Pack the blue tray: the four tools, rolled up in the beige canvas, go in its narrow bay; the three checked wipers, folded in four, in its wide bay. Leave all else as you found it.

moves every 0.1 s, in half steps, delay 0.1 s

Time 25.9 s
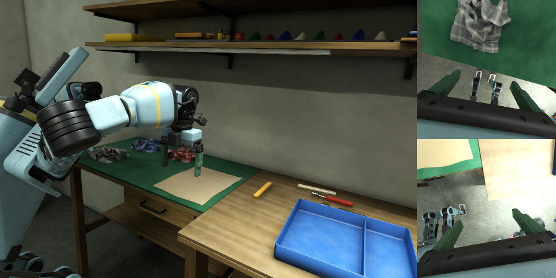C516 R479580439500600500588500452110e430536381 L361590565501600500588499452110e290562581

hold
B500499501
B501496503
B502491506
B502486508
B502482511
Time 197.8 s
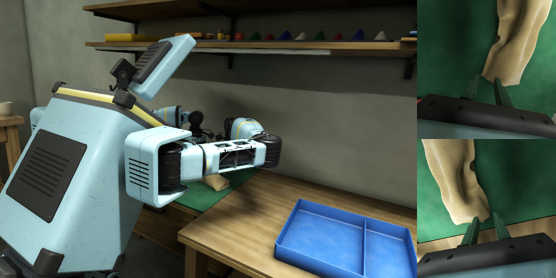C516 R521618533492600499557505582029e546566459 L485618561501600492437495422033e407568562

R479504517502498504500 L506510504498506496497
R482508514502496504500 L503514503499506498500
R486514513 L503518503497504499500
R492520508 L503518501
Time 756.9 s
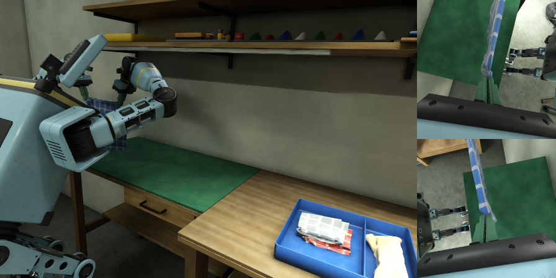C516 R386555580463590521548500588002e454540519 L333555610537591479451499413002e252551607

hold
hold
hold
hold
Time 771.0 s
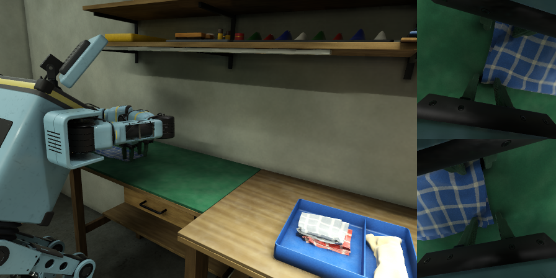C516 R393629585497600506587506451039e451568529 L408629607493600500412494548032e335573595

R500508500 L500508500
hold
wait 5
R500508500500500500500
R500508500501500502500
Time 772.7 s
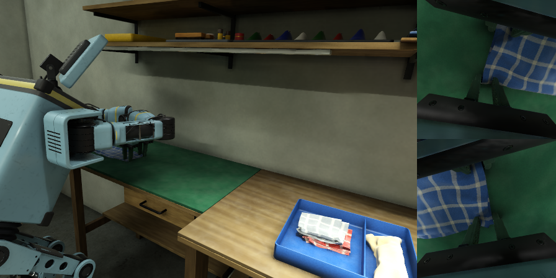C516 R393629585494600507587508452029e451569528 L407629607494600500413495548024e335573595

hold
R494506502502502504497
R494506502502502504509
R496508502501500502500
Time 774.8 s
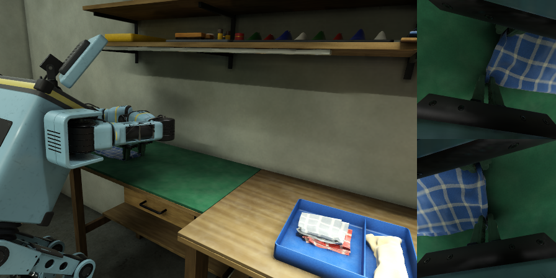C516 R390629586490599509586514452008e452570528 L406629608491600502413491549009e335573595

hold
hold
R498506501 L493506505499500503500
hold
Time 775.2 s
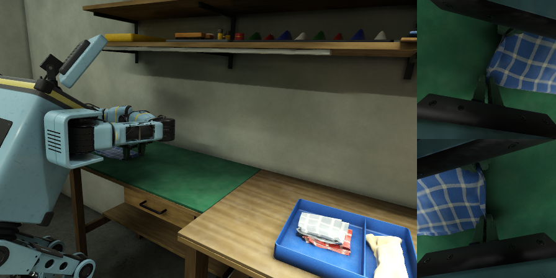C516 R390629586490599510586514452003e452570528 L406629608490599502413490548008e335573595

L495508504
hold
hold
L495506504
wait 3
R496494502 L495494504
R496482502 L493482505
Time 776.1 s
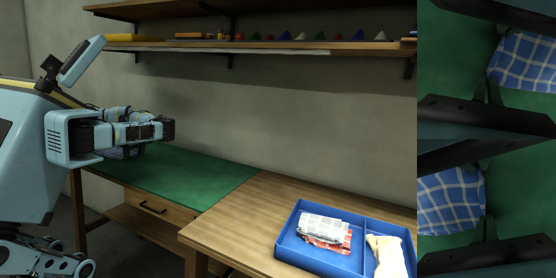C516 R390629586489599510586514452003e452570528 L405629608489599502413490548005e335573595

R494474502501500497500 L495472504
R494472502500500496500 L493470503497500499500
R494472502501500493500 L491472504493500499500
R495472504502500490500 L489474505490500498500
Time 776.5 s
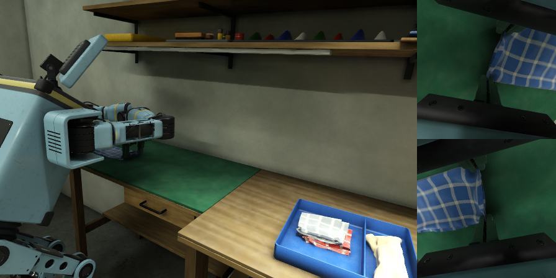C516 R389623587492599510587512452003e450566529 L404623609489599500413491548002e333570597

R495474504502500488500 L489474505490500498500
R495474504500502489500 L487474505492500497500
R494474502500502489500 L489474505492500497500
R493474503502500488500 L489474505491498499500
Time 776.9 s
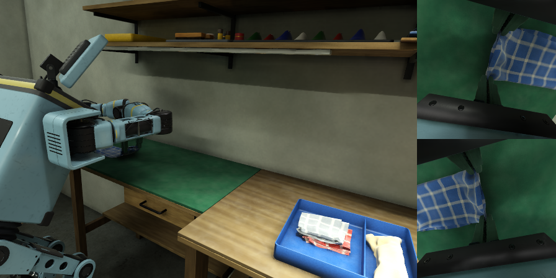C516 R388617588500599511587505451003e447561532 L401617610492599494413496549002e330568599

R494478502502500490500 L489478505491498499500
R496484502501500493500e488478507 L492484501495500498500
R499490503 L496492502
R500496500499500498500 L498498501
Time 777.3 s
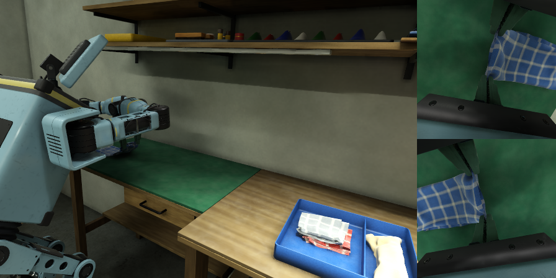C516 R387613588506599512587500451003e444557534 L399613611493599489412499548002e328567600

L500500500498500501500
hold
hold
R496486500504492498500 L489486500498494501500
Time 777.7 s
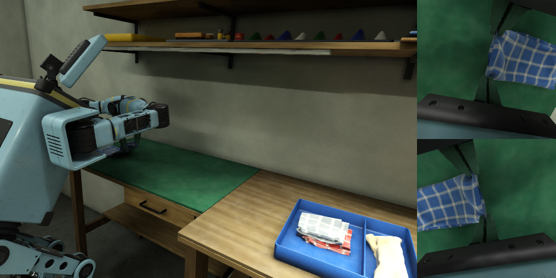C516 R387613588507599512587500451003e444557534 L399613611492599488412499548002e329567600

R494470500506486498500 L481470501494486500500
R489456500507480497500 L473456503492480501500
R487448499510476498500 L467450503491476504500e472472516
R488444498512474497500 L465444504488474503500e468460518
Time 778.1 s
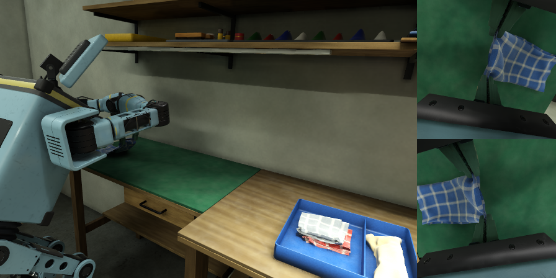C516 R385605588507598518593500462003e444553533 L394605611493598483407500538002e323563603

R490446498511474495500 L467444503486474504500e469462513
R494446496511474495500 L469446498488474503500e471464512
R498448496510474498500 L474450494488474503500e467466510
R500456496511472500500 L479456491487474501500
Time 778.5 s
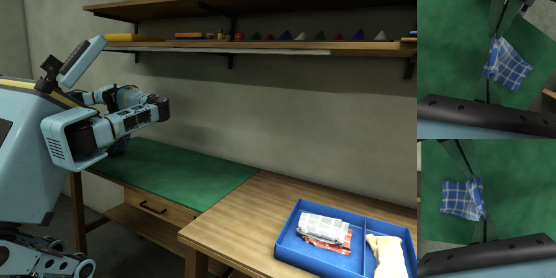C516 R383593588505596528598500482003e446547530 L387593611496596473402501518002e316555606

R503466497512472502500 L485464491488472498500
R505468496512474503500 L488468488488474497500
R507466495512474503500 L488468488488474497500
R508468492512474503500 L489468485488474498500
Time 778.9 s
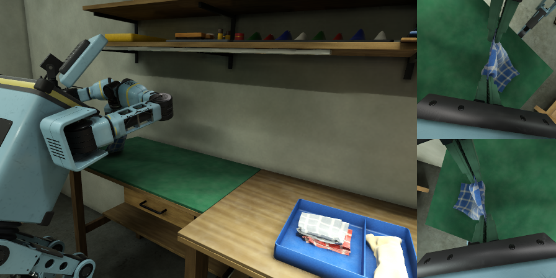C516 R384585586497593537600502503003e451546525 L384585609504593464400503498002e309553609

R509468492510474504500 L490468482487474499500
R510468493510474504500 L491468484486474497500
R510468493512474502500 L491468484488474497500
R509468492512474502500 L489468485488474497500
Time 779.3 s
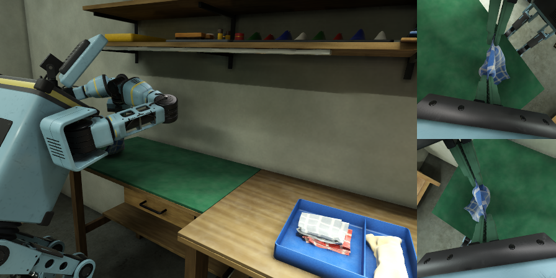C516 R386578585486589543597504523003e457547519 L382578606513589457403503478002e303553610

R509468492512474503500 L491468484488474497500
R512468493512474503500e522504469 L491468484488472498500e464488507
R512468493512474502500 L492468482488474498500e465488504
R510468493512472503500 L494468481488474497500e469494504
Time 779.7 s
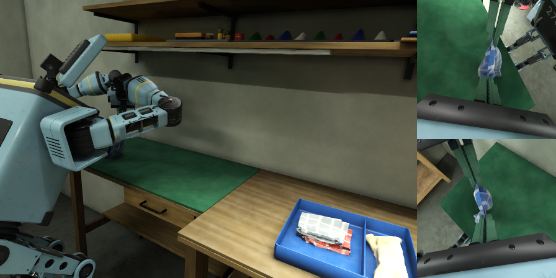C516 R389570583476584548591502542003e462548512 L379570602524585453410502457002e295552612

R512472493510474504500 L497472482488474497500
R513474495509474505500 L499472481490474496500
R513474495509472505500 L499472481491472495500
R512474493507472506500 L500474480492472492500
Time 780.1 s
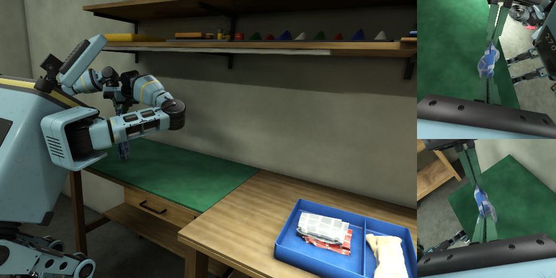C516 R391564582463580548580501560003e465552508 L379564597536580453420501440002e288551612

R512474493505474507500 L502474480492474492500
R513476495506474508500 L502476480494474492500
R515478494506472508500 L505476481494472492500
R515478494505472507500 L506476478495472493500
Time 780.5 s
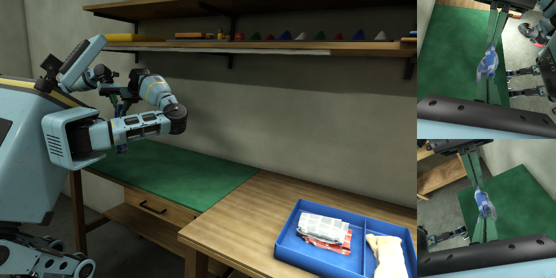C516 R394558580449575542565502576003e467556506 L379558593551575458435502424002e281550613

R515478494505474507500 L506478478495474493500
R515478494506472508500 L506480478494472492500
R516478496504472509500 L505478476494472492500
R516480496503474507500 L506478478495474493500
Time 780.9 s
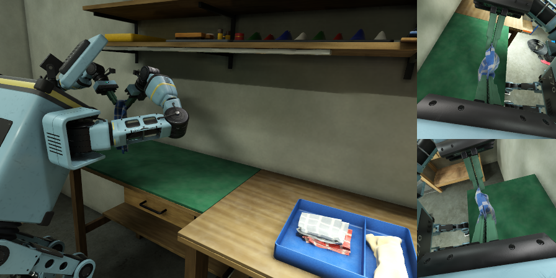C516 R398553579437570533547502588003e467559507 L381553588563570467452502412002e276547612

R515480494505476507500 L505480481495476493500
R513484495504478505500e496498506 L504484483497478493500
R511486495504482505500 L503486486498482494500
R509490496502486504500 L502488488498486496500
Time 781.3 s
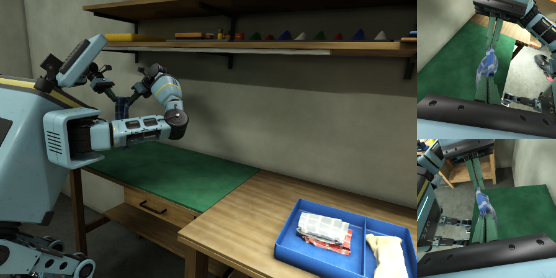C516 R401549577428566523531500595003e466559509 L382549583572566477469501405002e273543611

R507494497502490504500 L501494491497490497500
R504494498501494502500 L500496496497494499500
L500498500500498500500
hold
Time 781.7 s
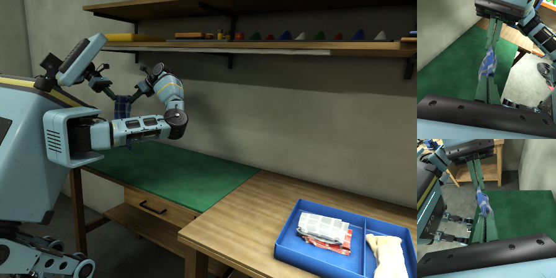C516 R402547577426564519525500597003e465560510 L382548582574564481475500403002e273542610

hold
hold
hold
hold
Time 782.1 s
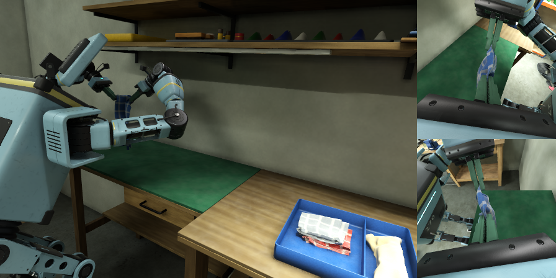C516 R402548577426564519525500597003e465559510 L382548582574564481475500403002e273542610

hold
hold
hold
hold
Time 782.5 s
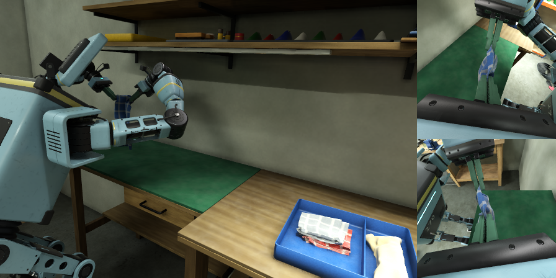C516 R402548577426564519525500597003e465559510 L382548582574564481475500403002e273542610

hold
hold
hold
hold
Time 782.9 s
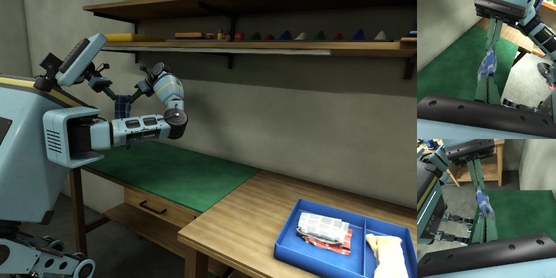C516 R402548577426564519525500597003e465559510 L382548582574564481475500403002e273542610

hold
hold
hold
hold
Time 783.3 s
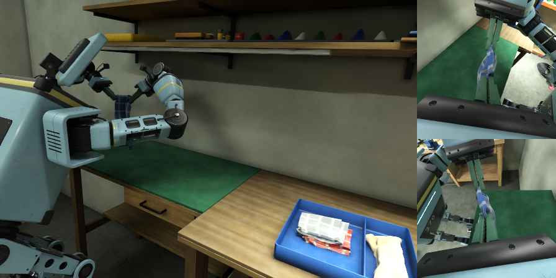C516 R402548577426564519525500597003e465559510 L382548582574564481475500403002e273542610

hold
hold
hold
hold
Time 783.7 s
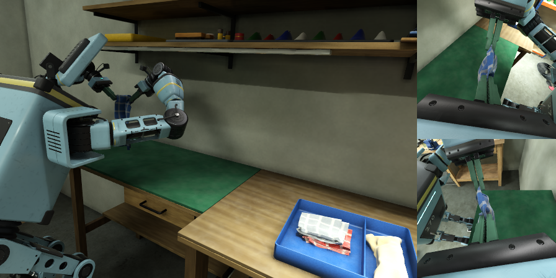C516 R402548577426564519525500597003e465559510 L382548582574564481475500403002e273542610

hold
hold
hold
hold
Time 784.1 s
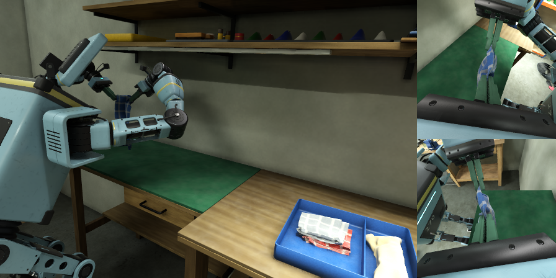C516 R402548577426564519525500597003e465559510 L382548582574564481475500403002e273542610

hold
hold
B500498500
B499496499
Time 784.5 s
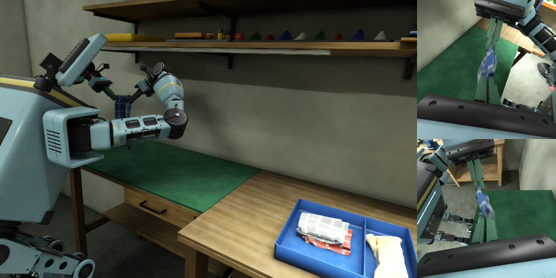C516 R402548577426564519525500597003e465559509 L382548582574564481475500403002e273542610

B499493498
B498491498
B498489498
B498487497
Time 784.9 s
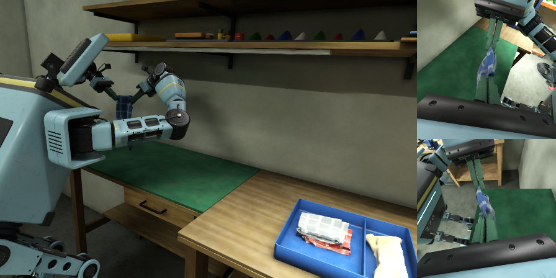C516 R405548574426564519525500597003e468559506 L386548579574564480474500403002e277542608

B498485497
B497483497
B496480496
B496478495
